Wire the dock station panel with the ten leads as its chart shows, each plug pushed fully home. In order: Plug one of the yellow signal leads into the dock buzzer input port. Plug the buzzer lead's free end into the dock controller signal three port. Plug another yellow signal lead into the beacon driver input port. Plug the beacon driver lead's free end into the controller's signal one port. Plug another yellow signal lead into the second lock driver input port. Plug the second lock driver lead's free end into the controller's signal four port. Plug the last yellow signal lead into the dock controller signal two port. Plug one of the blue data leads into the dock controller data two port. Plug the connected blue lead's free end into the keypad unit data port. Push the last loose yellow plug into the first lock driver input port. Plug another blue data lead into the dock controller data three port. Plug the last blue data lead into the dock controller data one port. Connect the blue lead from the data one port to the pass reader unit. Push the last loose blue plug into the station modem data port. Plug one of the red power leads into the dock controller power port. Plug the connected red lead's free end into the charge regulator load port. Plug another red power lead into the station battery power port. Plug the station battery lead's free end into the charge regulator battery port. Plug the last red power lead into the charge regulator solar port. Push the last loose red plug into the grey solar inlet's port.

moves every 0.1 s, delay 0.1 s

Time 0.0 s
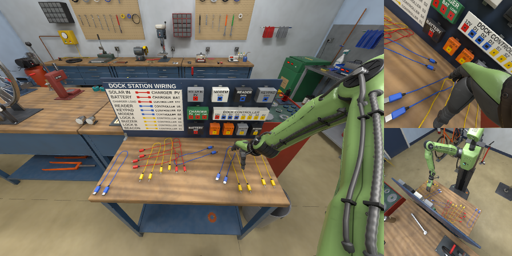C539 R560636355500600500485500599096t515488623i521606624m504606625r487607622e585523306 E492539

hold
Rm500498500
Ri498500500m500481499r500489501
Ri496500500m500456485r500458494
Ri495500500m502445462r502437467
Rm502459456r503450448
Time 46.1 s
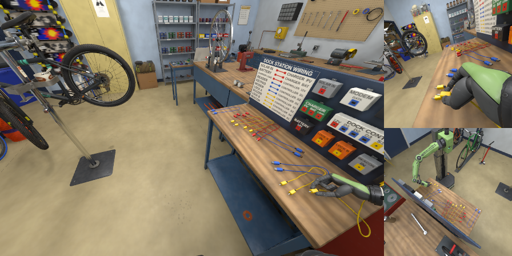C539 R629634316423564495491497600003t515534623i516558624m506546562r490544555e625570252 E492539

R498481554505514499500t503521492i503480491
R498481554506516499500t503525489i504476488
R500481554507518499500t503528487i505473486
R502481553507520499500t504531484i506470483
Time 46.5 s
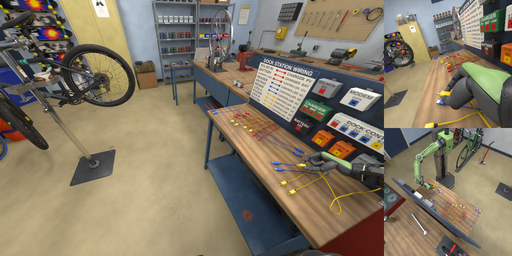C539 R628625340425564516512489599002t516535623i516558624m506546563r490544556e625567256 E492539

R505481551507522499500t504533483i507468481
R508482546506524500500
R512485540506525501500i507467481
R514488533506526502500
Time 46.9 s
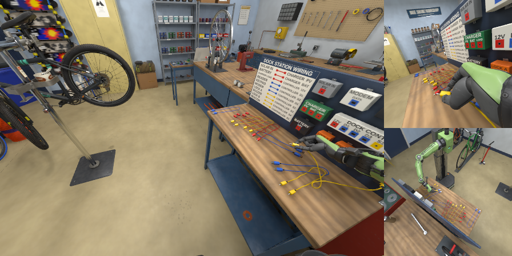C539 R631616362435562545543481588001t516536623i516558624m506546563r490544556e625567257 E492539

R516490527505526502500
R517491521504526502500
R518493516504526503500
R518495510504526503500
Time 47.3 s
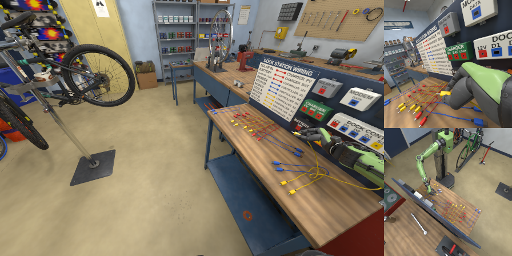C539 R639611374456556570573478564001t516536623i516558624m506546563r490544556e625570257 E492539

R518497505503526503500
R518499499503526504500t504529486i506470484
R517500494502526504500t503525489i505474487
R515502489502526504500t502517494i503481492m500500499r500500499
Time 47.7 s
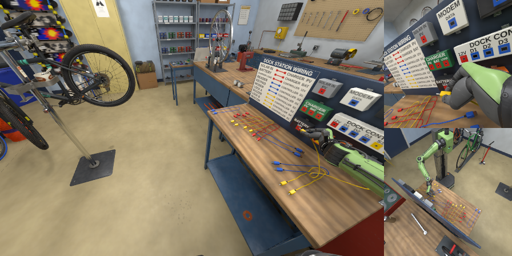C539 R648610376483550585593481530001t516535623i516558624m506546563r490544556e624575257 E492539

R513503485501525504500
R511505481501525504500t503522491i505477489
R508506477500525504500t503526488i505474487r500500501
R506507474500526504500t504530486i506471484m500500501
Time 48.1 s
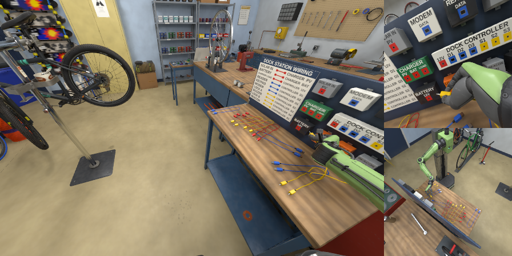C539 R655612369513549586599487492002t516535623i516558624m506546562r490544555e622580257 E492539

R503507470499526504500t505533483i507468481
R500507470498523504500
R498506475498518503500
R498504482499512502500
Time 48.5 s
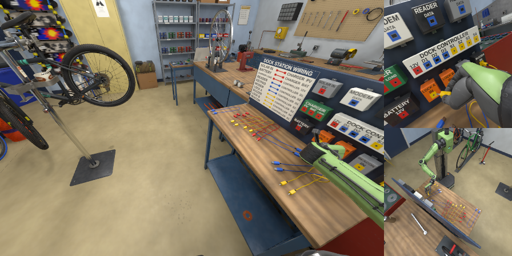C539 R656615356540552576591492458001t516535623i516558624m507545563r490544556e620587257 E492539

R499501491500506501500
Rt504528487i506471484
R500500500t502521492i504478490m500500499r500500499
R500500500499500500500t502513496i503485494
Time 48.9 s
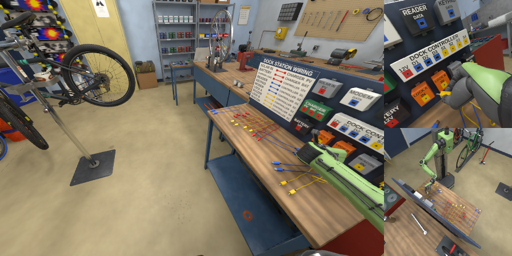C539 R656616352545553572587493451001t516535623i516558624m507545563r490544556e619589258 E492539

Ri502486494
hold
Rm500500501
hold
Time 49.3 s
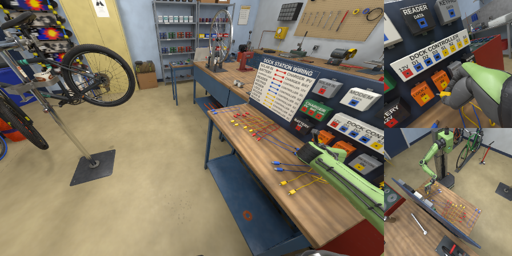C539 R656616352545553572587493451003t516534624i516557624m507545562r490544555e619589258 E492539

hold
R500500499
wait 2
R506495496498506501500
R512489490496513502500t502517494i503485494r500499501
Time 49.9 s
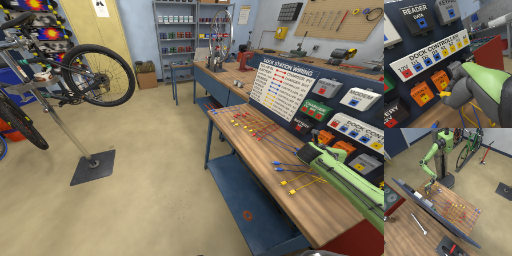C539 R656616352545553572587493451003t516534624i516557624m507545563r490544555e619589258 E492539

R521479483495520501500t502519493i503483493
R529469474496524501500
R531465468497526501500t502521492i503481492
R531467463497526502500t503525490i504477490
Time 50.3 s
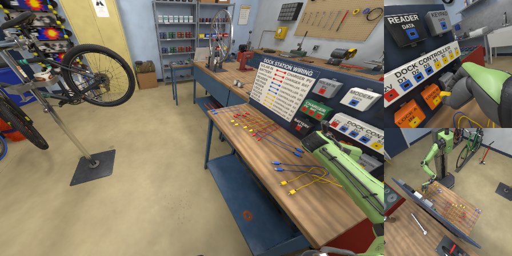C539 R666607344561558554570491430002t515534624i516557624m507545563r490543556e617589264 E492539

R531474460497526504500t504529487i506473486
R531483458497525506500t505533484i507469483
R525494465497519507500t506536481i507466479
R518502476498512505500t506539478i508463476
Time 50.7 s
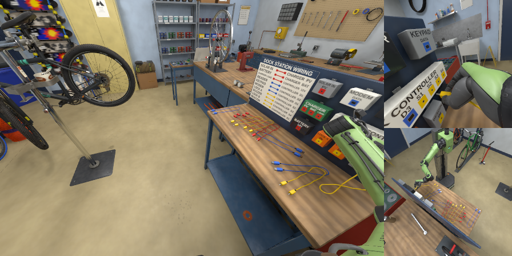C539 R680597327572565524539490409002t515535623i516557624m507545563r490543556e618583269 E492539

R509503487499506502500
Rt505533483i507468481r500501499
Rt504525489i505474487m500500498
Rt502518493i503481492
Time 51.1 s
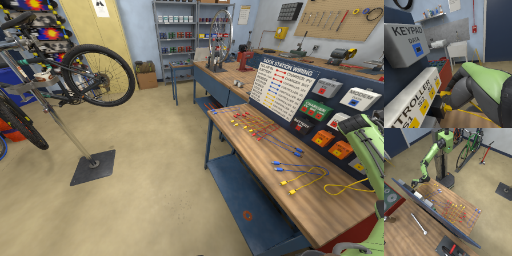C539 R685598320571569515529490405001t516535623i516557624m507545563r490543556e618581270 E492539

Rt502517494i503482493m500500499
R500500500m500500501
hold
hold
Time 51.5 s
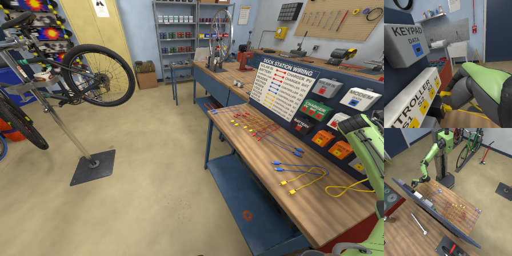C539 R685598320571568515529490405002t515534624i516557625m507545561r490544555e618581270 E492539

hold
hold
hold
hold
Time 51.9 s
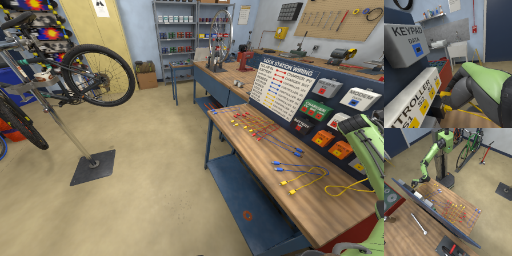C539 R685598320571568515529490405003t515534624i516557625m507545562r490544555e618581270 E492539

hold
hold
hold
hold
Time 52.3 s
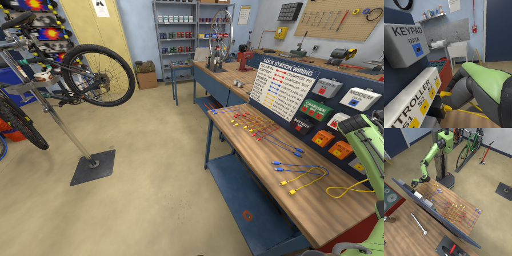C539 R685598320571568515529490405003t515534624i516557625m507545562r490544555e618581270 E492539

hold
hold
hold
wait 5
R503499501501500502500
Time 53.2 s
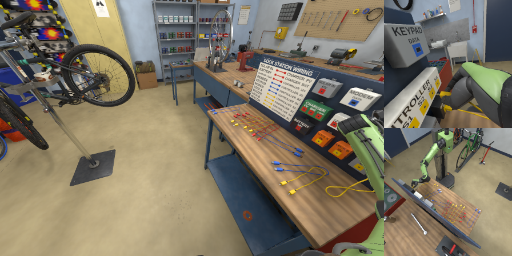C539 R685598320571568515529490405003t515534624i516557625m507545562r490544555e618581270 E492539

R506499501502501504500
R506499501503501503500
R505499502
R504499501502500500500
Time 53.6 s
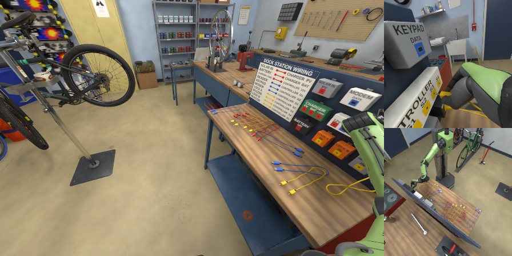C539 R687597321569571516529494404003t515534624i516557625m507545562r490544555e618581272 E492539

R504499501
R503500501501500500500
R503500501501500500500
hold
